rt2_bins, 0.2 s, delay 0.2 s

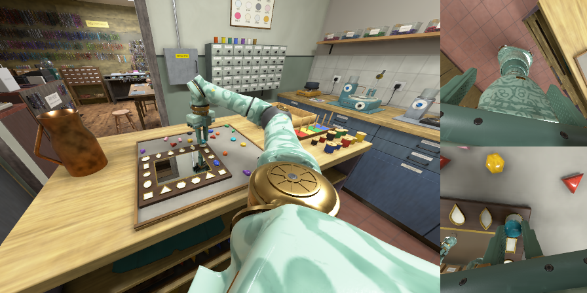R 374 -572 1119, 0 0 -100, -38 -92 0, 24. L 337 90 1392, 0 0 -100, 0 -100 0, 110. Base. Head -68 32. Camera 90 -83 1428, 33 -79 -52, -92 -38 0

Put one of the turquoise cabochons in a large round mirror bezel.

0 128 128 123 128 128 128 255 128 128 128 128 128 128 0 128 128 128 128 128
